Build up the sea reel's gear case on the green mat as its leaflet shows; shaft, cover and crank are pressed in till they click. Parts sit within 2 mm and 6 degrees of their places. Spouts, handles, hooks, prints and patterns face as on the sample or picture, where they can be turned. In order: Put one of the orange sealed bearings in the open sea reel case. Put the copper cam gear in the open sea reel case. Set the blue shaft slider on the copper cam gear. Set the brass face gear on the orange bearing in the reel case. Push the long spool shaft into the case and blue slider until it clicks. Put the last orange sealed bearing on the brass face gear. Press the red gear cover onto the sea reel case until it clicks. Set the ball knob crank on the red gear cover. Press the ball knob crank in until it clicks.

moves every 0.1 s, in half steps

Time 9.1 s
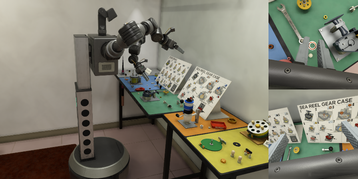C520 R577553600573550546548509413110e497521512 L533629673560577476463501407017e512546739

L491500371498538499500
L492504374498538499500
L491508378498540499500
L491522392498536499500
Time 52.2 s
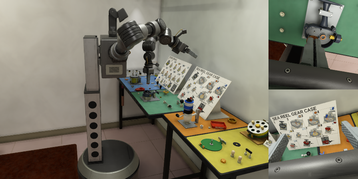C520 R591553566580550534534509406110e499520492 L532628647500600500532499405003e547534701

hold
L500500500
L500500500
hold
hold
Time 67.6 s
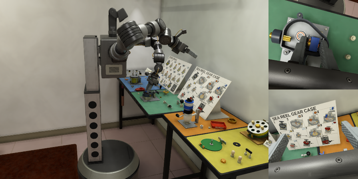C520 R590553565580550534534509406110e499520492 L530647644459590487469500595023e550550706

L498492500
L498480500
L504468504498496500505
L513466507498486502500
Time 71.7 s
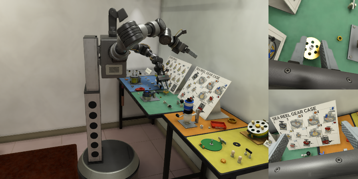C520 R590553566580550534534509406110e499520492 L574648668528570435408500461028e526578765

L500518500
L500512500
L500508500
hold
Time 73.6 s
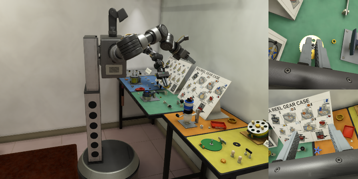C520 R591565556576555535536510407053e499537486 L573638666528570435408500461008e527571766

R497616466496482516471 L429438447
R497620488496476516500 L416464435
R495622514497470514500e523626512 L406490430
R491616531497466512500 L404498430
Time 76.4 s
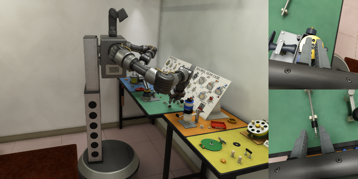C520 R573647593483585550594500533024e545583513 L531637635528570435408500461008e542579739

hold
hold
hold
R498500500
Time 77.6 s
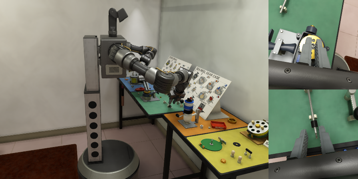C520 R573648593483585550595500533024e545583513 L531640635526571435408499462008e541581739

L498510500
L500508502
hold
L500504502
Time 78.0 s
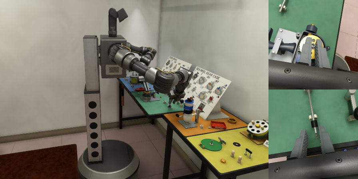C520 R573648593483585550595500533024e545583513 L531641635526571435408499462008e540584740

hold
hold
R500512502 L500502500502500500500
R502524502500502500500 L500500500502500500512
R502534502
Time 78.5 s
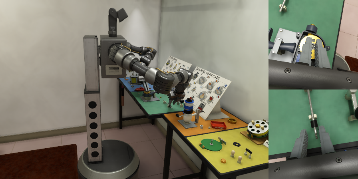C520 R573650593483585550595500532024e545584513 L531641635527571435408500462008e540583739

R502534502500502500500
R502530502500502500500
R500524502
R500516500
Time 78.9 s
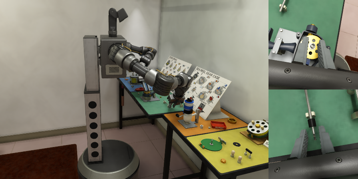C520 R573656594483585550595500531024e545587514 L531641635526572435408500462020e541583739

R500512500
hold
hold
hold
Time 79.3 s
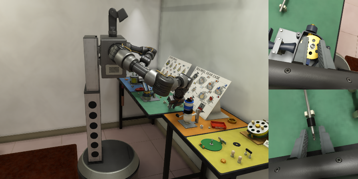C520 R573658594484585551595500531024e544587515 L531641635526572436408500462020e541583739

R500500500500500500476
hold
hold
hold
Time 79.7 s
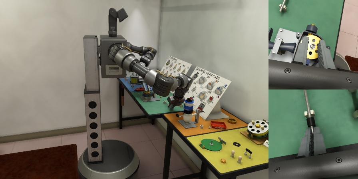C520 R573658594483585551595500531005e544587515 L531641635526572436408500462020e541583739

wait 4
R498488500 L500490500
R496474500 L500480504500500500504
R486450497 L502468516500502500500
R469438493 L507466535500506500500e492456543
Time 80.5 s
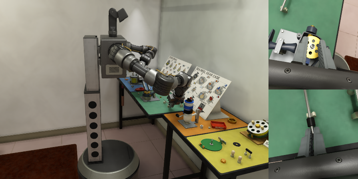C520 R573653593484585551595500531005e544586513 L531638636526572435407500462024e541579739

R437448486 L510480557498510498500e463480585
R407474481 L511500569498514498500
R396494478 L509520555
R406500479 L507530531
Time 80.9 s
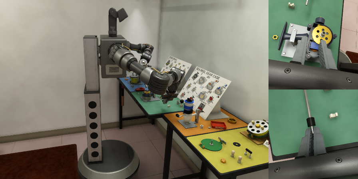C520 R558647590484585550595500531005e536582504 L533637647522571433405500469024e533578755

R435504489 L503526508
R462508500 L502518502500500500500
R483508512
R490504517
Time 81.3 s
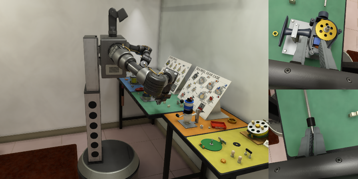C520 R548648589484585551595500531005e531582501 L534641648522571433405500469024e530582758

R494500516
R497500508
R500500504
hold
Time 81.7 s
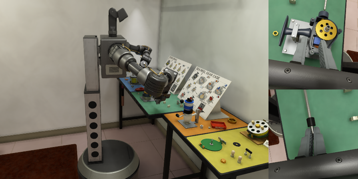C520 R548648591484585551595500531005e532583502 L534641649522571433405500469024e530582758

hold
hold
L500508500
L500516500
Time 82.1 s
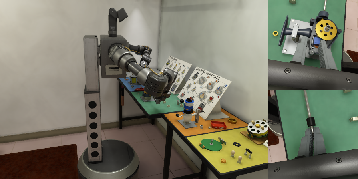C520 R548648592484585551595500531005e533583502 L534641649522571433405500469024e530583758

L500522500
L500522500
L500520500
L500516500
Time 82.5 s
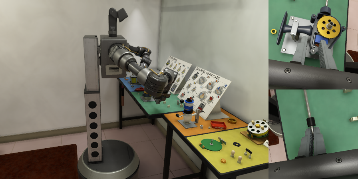C520 R548648592484585551595500531005e533583502 L534645648522571433405500469024e528587758

L500512500
L500514502
R500500500
hold
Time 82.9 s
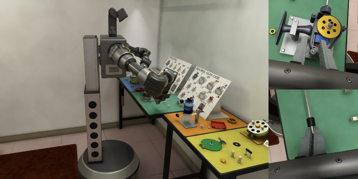C520 R547648592484585551595500531005e532583502 L534646648522570432405500469024e527588759

hold
R500500504
R497498508
R497498512
R497498512
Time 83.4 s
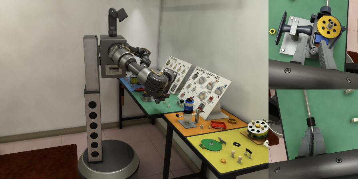C520 R547648593484585551595500531005e533583503 L534646648522570432405500469024e527589759

R499500512
R499500510
R499500508
hold
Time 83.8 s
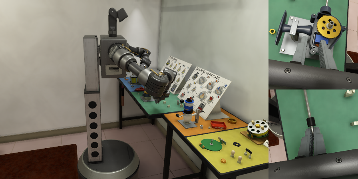C520 R547648594484585551595500531005e534584504 L534646648522570432405500469024e527589759

hold
hold
R497500510
R494500520
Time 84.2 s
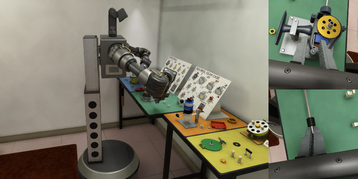C520 R546648595484585551595500531005e534584504 L534646648522570432405500469024e527589759

R491500531
R490500535
R488500539
R488500537
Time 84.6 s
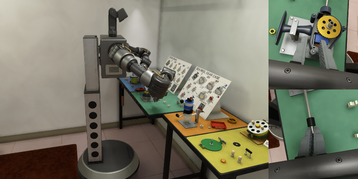C520 R544648602484585551595500531005e538587508 L534646648522570432405500469024e527589759

R488498537
R488498537
R490500535
R491500529
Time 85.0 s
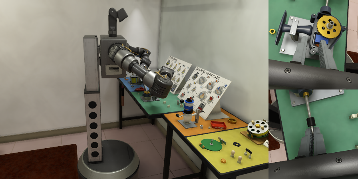C520 R542648608484585550595500531005e542590514 L534646648522570432405500469024e527589759

hold
R497500508
R500500502
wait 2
R500500502
R499500506
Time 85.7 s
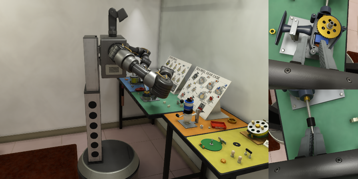C520 R542648610484585551595500531005e544591515 L534646648522570432405500469024e527589759

R497500508
R497500510
R497500512
R497500512
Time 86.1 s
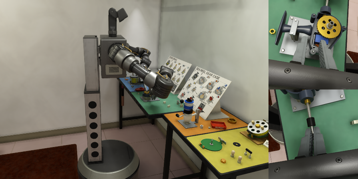C520 R541648612484585551595500531005e545591517 L534646648522570432405500469024e527589759

R497500512
R497500512
R497500512
R497498510
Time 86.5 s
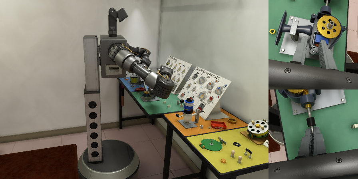C520 R540648614484585551595500531005e546592519 L534646648522570432405500469024e527589759

R497498510
R497498514e509498509
R494498518e511498511
R494498520
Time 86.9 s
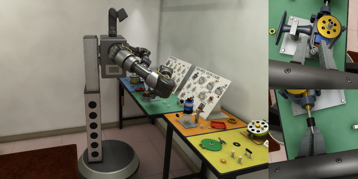C520 R540648614484585550595500531005e547592520 L534646648522570432405500469024e527588759

R494498520
hold
hold
R495498514
R497500510
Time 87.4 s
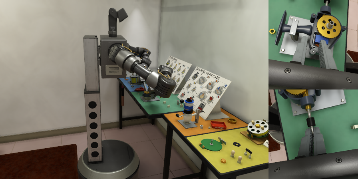C520 R540648614484586549595500530005e548591520 L534646648522570432405500469024e527588759

R498500504
R500500500
hold
R500500500
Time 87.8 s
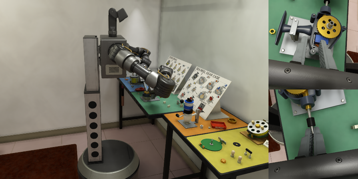C520 R540648614484585550595500531005e547591519 L534646648522570432405500469024e527589759

hold
hold
R500500500502500500516
hold
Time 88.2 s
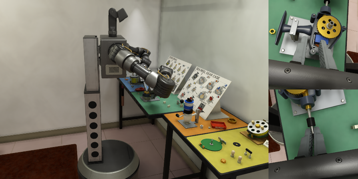C520 R540648614484585551595500531013e547592519 L534646648522570432405500469024e527589759

hold
hold
R502494500 L500506504
R502484500 L500492504
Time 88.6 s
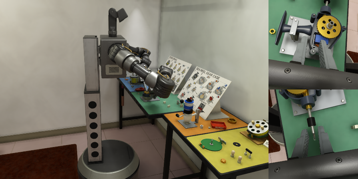C520 R540647614484584551595500531021e546591518 L534646648522570432405500469024e527589759

R512472501500500500514 L501472508504500500510
R532466505502500502500 L500448518504500500500
R560470508506500503500 L501444530510496505500
R586482509508500503500 L502460544521488512500
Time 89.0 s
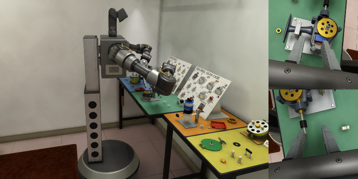C520 R548642615483583553595500531035e548588519 L534637652522573436406499467034e530579759

R603492510510500503500 L503482555528480519500e544376466
R611498511510500503500 L504496565532478519500e536384465
R611500511512500503500 L503500575534478520500
R613498513512500503500 L500502578534478519500
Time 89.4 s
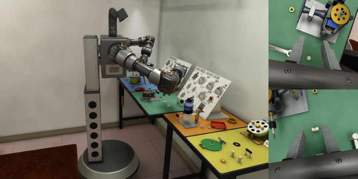C520 R569641617481579558595500531035e551587523 L534636665519587455411496454034e537557754

R607502513512500503500 L500502580534478521500
R603506512510500503500 L500502576532478521500
R586514509508502501500 L500500576532478521500
R562522506 L498500576534478520500
